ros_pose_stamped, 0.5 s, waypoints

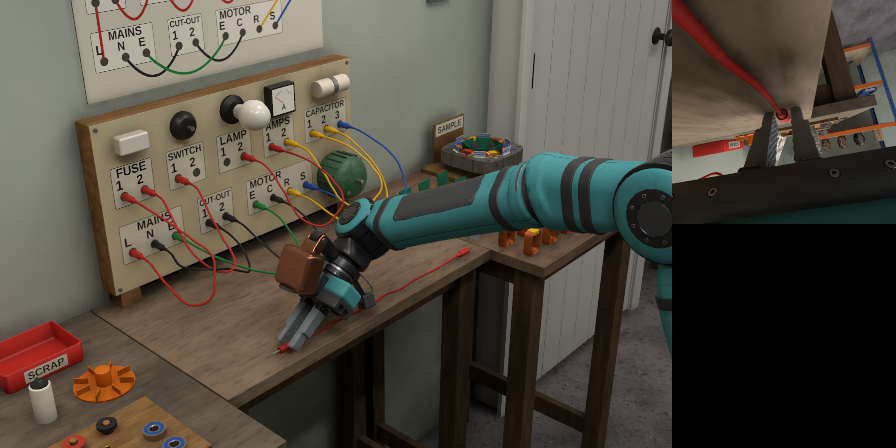R 789 -153 15, 33 73 -60, -91 41 0, 16. Base. Camera 294 852 723, 34 -84 -41, -93 -37 -3
pose: {position: {x: 0.7893, y: -0.1532, z: 0.0152}, orientation: {x: -0.485, y: 0.752, z: 0.241, w: 0.376}}
gripper: {position: 0.0162}
base: {forward: 0.0000, left: 0.0000, turn_left: 0.000}

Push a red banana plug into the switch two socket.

pose: {position: {x: 0.7896, y: -0.1536, z: 0.0254}, orientation: {x: -0.475, y: 0.753, z: 0.252, w: 0.379}}
gripper: {position: 0.0002}
base: {forward: 0.0002, left: -0.0001, turn_left: 0.000}
